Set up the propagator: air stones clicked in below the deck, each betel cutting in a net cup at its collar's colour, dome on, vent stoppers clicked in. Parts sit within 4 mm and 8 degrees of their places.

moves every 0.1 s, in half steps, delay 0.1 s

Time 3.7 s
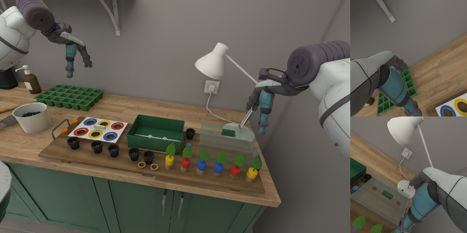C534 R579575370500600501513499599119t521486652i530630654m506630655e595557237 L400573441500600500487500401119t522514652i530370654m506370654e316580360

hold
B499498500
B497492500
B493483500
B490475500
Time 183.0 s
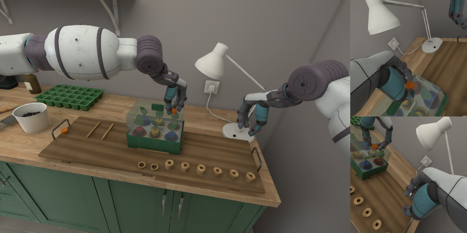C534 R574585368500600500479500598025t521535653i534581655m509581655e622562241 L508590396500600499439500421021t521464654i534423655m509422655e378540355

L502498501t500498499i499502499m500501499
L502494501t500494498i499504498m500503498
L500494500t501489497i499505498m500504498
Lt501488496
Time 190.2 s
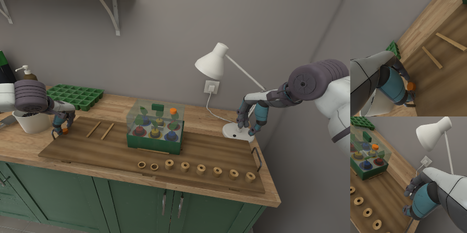C534 R573585368500600500479500598025t521535653i534581655m509581655e622563242 L389629400475597503487500401019t522470653i523414655m509446593e301562310

L500510500
Lt499496500i500504500
L500502500t500496500i501504500
Li501504500
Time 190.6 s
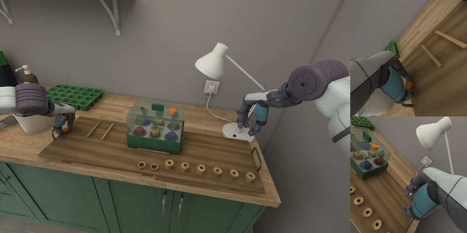C534 R574585368500600500479500598025t521535653i534581655m509581655e622563242 L389630400475597503487500401011t521464653i523419655m509446593e301563310

Lt500499500i500501500
L500500500t500498499i500503499m500500499
L500498500t500494498i500506498m500500496
L503494500
L510474500t501494499m500500496
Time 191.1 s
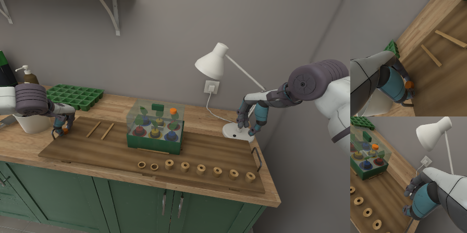C534 R574585368500600500479500598025t521535653i534581655m509581655e622563242 L389630400475597503487500401010t521463653i523421654m509445590e301563310

L521454498m500500496
L546436498500504500500m500500496
L567432498500508500500m500500496e535462537
L588436501499510502500e547456551
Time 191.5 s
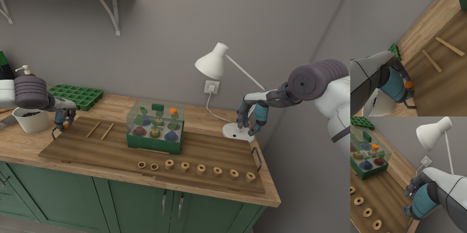C534 R573585368500600500479500598025t521535653i534581655m509581655e622562242 L395620400475597504485500401009t522463653i523421654m509445585e305558315

L598444500499512502500m500500496e558454556
L602450501500512500500e560458554
L602450501500512500500m500500496e562464554
L602450501500512500500e566460552
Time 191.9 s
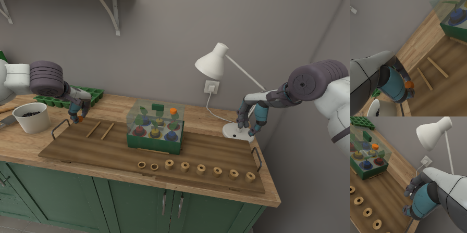C534 R574585368500600500479500598025t521535653i534581655m509581655e622563242 L415608400475597506477500403009t522463653i523420654m509445581e317549326

L600452500500512500500e570462550
L600452500501512498500e569462544
L600452500501512498500e570468542
L602450501500512500500e574466540
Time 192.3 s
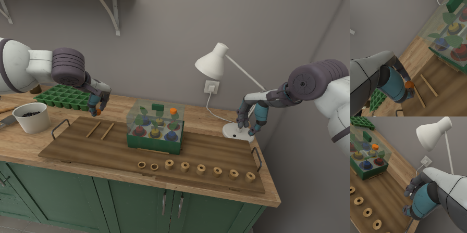C534 R574585368500600500479500598025t521535653i534581655m509581655e622562242 L436598400475597508469500405009t522463653i523420654m509445579e332541336

L600452500500512500500e577466537
L602452501501512498500e577466533
L602452501501514498500e580466529
L602458501500514500500e582472529
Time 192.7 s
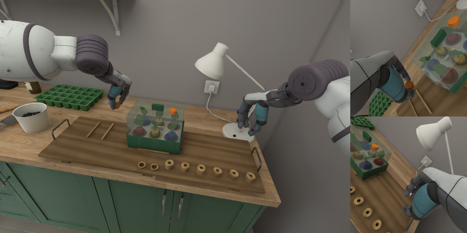C534 R574585368500600500479500598025t521535653i534581655m509581655e622563242 L457588400476597510461500408009t522463653i523420654m509445579e348534343

L600464500501512498500e582476526
L580494500501508498500
L556518500501506498500
L526522501
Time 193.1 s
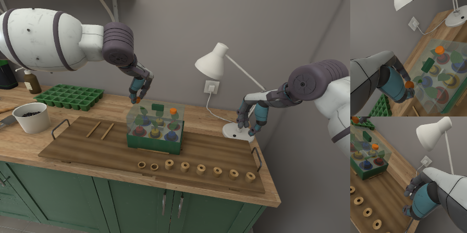C534 R574585368500600500479500598025t521535653i534581655m509581655e622563242 L475584400477597512454500411009t522463653i523420654m509445579e362532348

hold
hold
hold
L502508497
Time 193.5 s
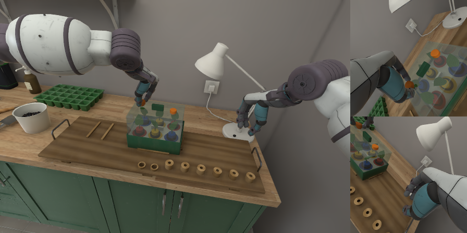C534 R573585368500600500479500598025t521535653i534581655m509581655e622563242 L477586400477597512453500412009t522463653i523420654m509445579e363533348

L504516498
L502518501
L499512504t500496499i501504499m500499500
L498508503t500499500i500501500
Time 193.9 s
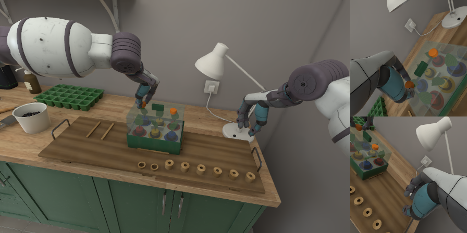C534 R574585368500600500479500598025t521535653i534581655m509581655e622563242 L478589400477597512453500412009t522463653i523420654m509445579e363534349

L499508502t500501500i500499500m500501500
Lm500501500
Lt500501500i500499500
Lt500501500
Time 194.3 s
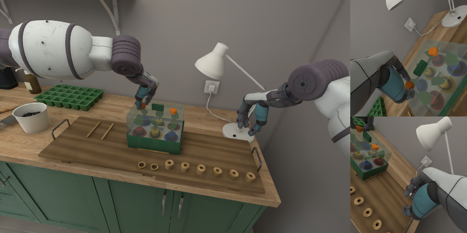C534 R574585368500600500479500598025t521535653i534581655m509581655e622563242 L477590401478597512453500412012t521464653i523419654m509446579e363535349

Lt500503500i499497500
Lt500503500
Lt500504500m500500505
L500498500i500499500m500500507
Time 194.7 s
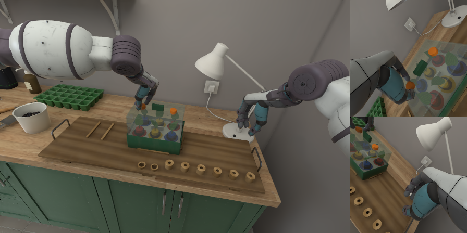C534 R574585368500600500479500598025t521535653i534581655m509581655e622563242 L477590401478597512453500412016t521467653i523416655m509446579e363535349

L500482500i500499500m500500510
L499466504i500499500m500500504e505480493
L512472525m500500503e522484501
L524488546m500500503e535496510
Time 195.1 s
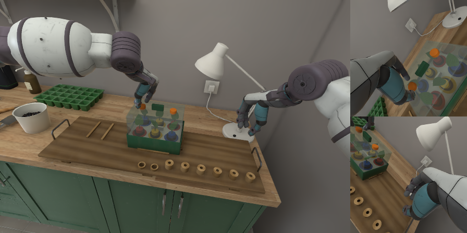C534 R574585368500600500479500598025t521535653i534581655m509581655e622563242 L477585401478597512453500412018t521469653i523415655m509446588e364532348

L521508539
L509514519m500500503
L500518503500500500500m500500502
L497518498
